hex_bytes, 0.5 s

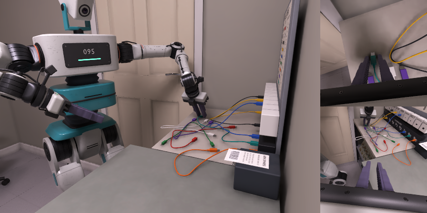R -224 226 679, 70 54 47, 56 0 -83, 19. L 220 372 1110, 35 83 44, 78 0 -63, 26. Base. Camera 1193, -1 27 96, 100 4 0

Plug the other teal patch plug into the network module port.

800800800800800800D9A800800800800800800FFF800800800
